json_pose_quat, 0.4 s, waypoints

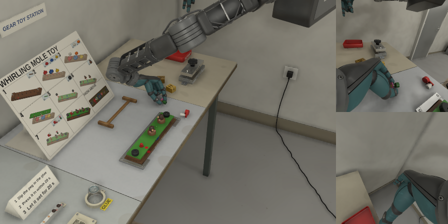R 560 25 200, -1 32 -95, 74 -64 -22, 72, tips 15 -12 123, 16 105 124, 6 44 75, -10 40 66. L 307 485 14, -64 -5 -76, -7 100 -1, 8, tips 15 -30 124, 15 -62 126, 7 -43 74, -10 -40 66. Base. Camera -514 1403 862, 52 -61 -59, -75 -66 1
{"right": {"position": [0.560, 0.025, 0.200], "rotation": [0.151, -0.903, -0.397, -0.060], "gripper": 0.072, "thumb": [0.015, -0.012, 0.123], "index": [0.016, 0.105, 0.124], "middle": [0.006, 0.044, 0.075], "ring": [-0.010, 0.040, 0.066]}, "left": {"position": [0.307, 0.485, 0.014], "rotation": [0.343, 0.032, -0.939, 0.016], "gripper": 0.008, "thumb": [0.015, -0.030, 0.124], "index": [0.015, -0.062, 0.126], "middle": [0.007, -0.043, 0.074], "ring": [-0.010, -0.040, 0.066]}, "base": [0.000, 0.000, 0.000]}

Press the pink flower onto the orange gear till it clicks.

{"right": {"index": [0.016, 0.106, 0.124]}, "left": {"rotation": [0.343, 0.031, -0.939, 0.016], "gripper": 0.000, "thumb": [0.015, -0.035, 0.124], "index": [0.017, -0.054, 0.125]}}
